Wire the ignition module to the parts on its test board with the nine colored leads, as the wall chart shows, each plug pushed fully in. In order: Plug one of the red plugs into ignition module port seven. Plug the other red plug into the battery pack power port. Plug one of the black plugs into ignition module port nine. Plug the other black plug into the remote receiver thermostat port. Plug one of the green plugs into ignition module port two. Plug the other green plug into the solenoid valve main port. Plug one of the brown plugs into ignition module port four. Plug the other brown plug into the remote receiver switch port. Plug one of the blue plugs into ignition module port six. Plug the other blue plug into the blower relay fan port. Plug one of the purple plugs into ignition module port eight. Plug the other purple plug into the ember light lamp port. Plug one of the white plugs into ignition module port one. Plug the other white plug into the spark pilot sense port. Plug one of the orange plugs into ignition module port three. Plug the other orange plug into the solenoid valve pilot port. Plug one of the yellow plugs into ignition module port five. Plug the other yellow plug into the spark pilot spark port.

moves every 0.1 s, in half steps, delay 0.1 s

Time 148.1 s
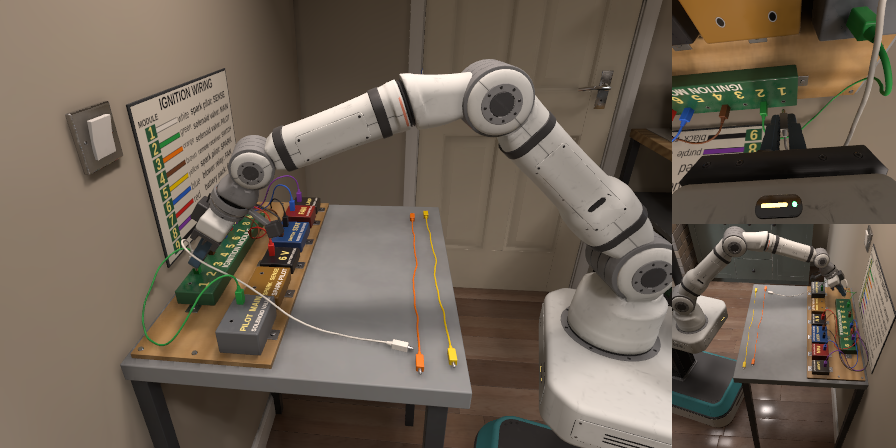C527 R430607414443582508486500401011e553537409

R483514505
hold
R497502501
hold
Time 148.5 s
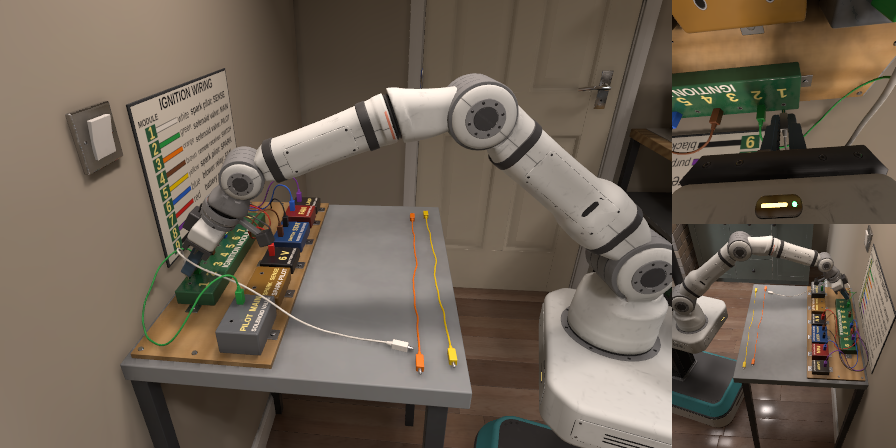C527 R426611415443582508486500401011e549541410

hold
R501498498
hold
hold
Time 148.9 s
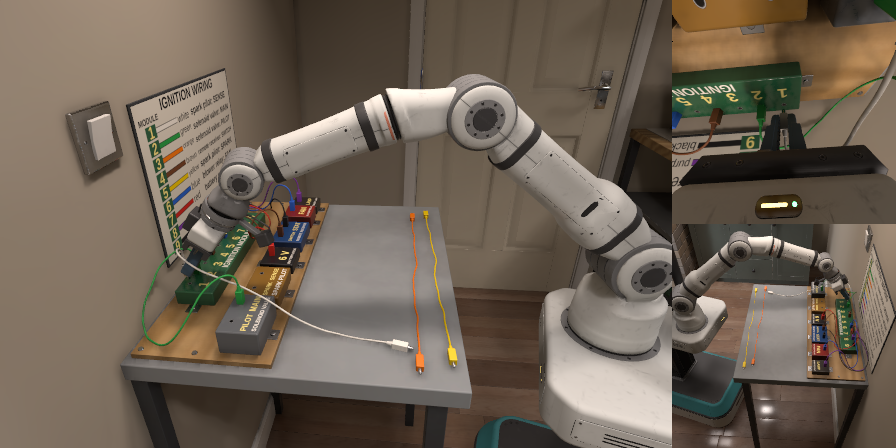C527 R425611415443582508486500401011e549541410

hold
R500504500
R498508499
R498512499
R501510498
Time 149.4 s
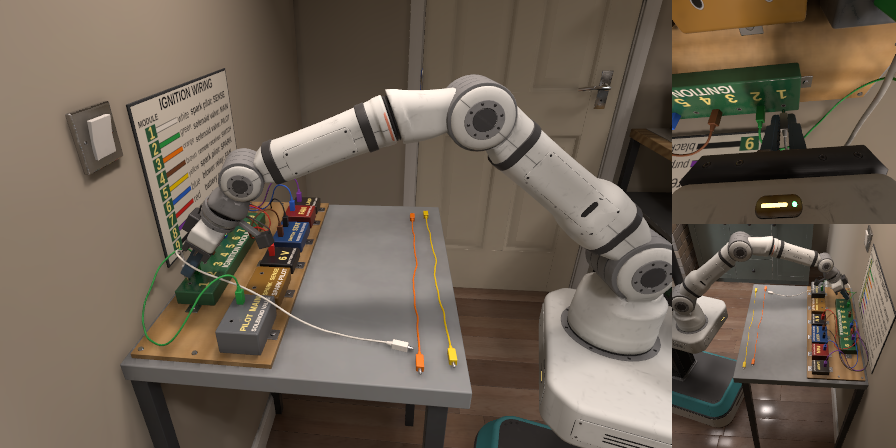C527 R425612415443582508486500401011e549541409

R503510499
R500510500501500498500
R500518500500500496500
R500526500
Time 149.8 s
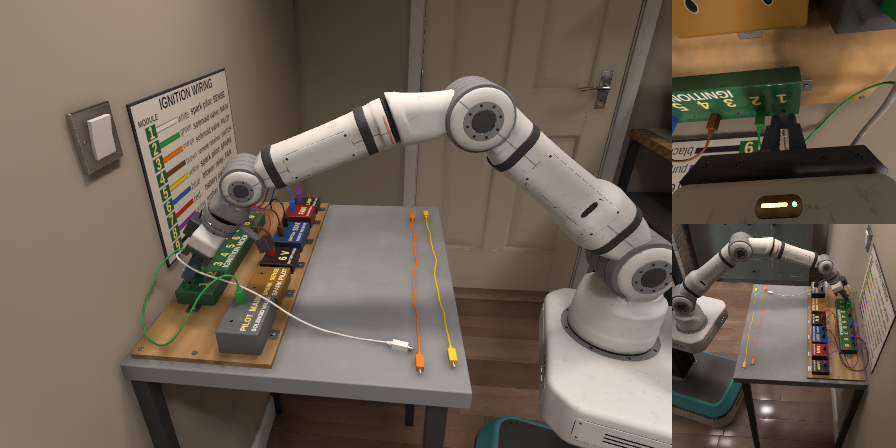C527 R425614415443582508486500401011e548542409

R498534499498500495500
R498540499499500491500
R498550499
R498550499499500491500
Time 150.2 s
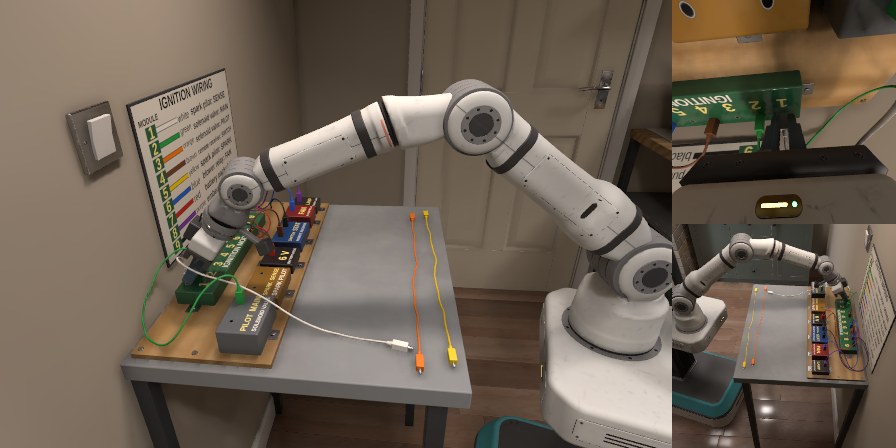C527 R425616415444583508486500401011e547543410

R498552499
R498548499
R498524499500500494500
R500500500500500500500
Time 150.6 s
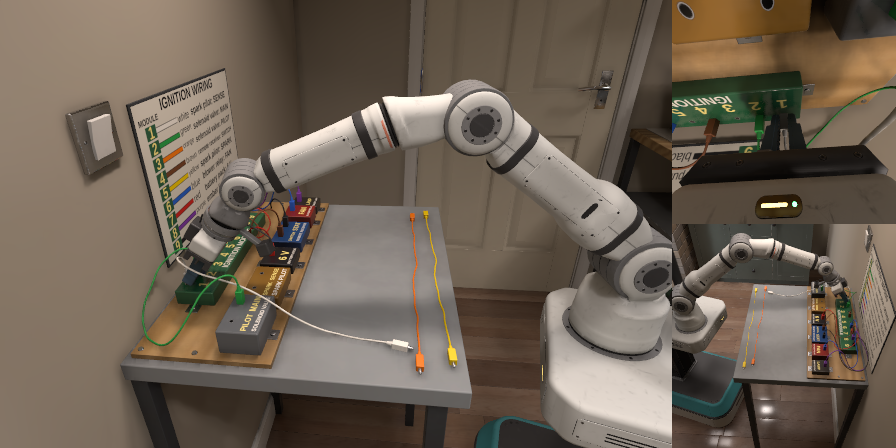C527 R425616415444582508486500401011e547543410

R500496500
R500494500
hold
hold
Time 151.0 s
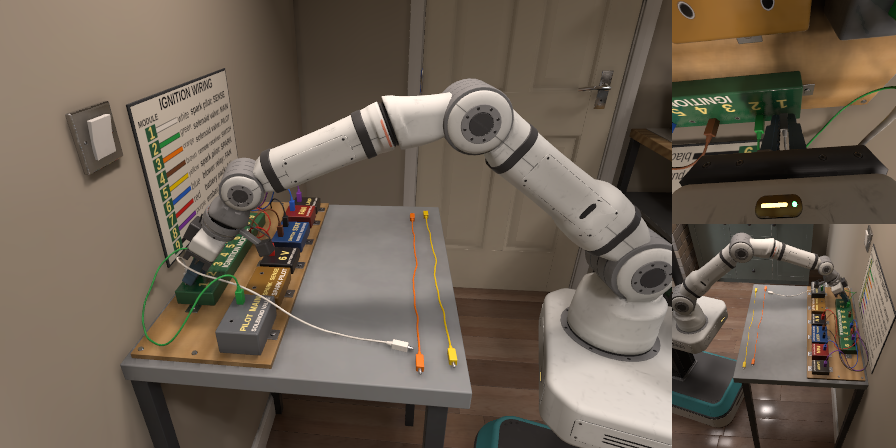C527 R425616415444582508486500401011e548543409

R500494500499500502511
hold
hold
hold
hold
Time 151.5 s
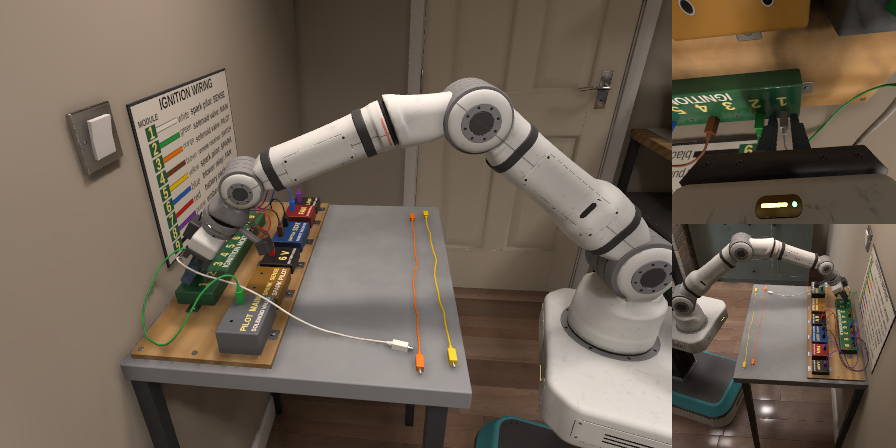C527 R425615415443582508486500401022e548542410

hold
hold
hold
R510488497
R521470495499500497500
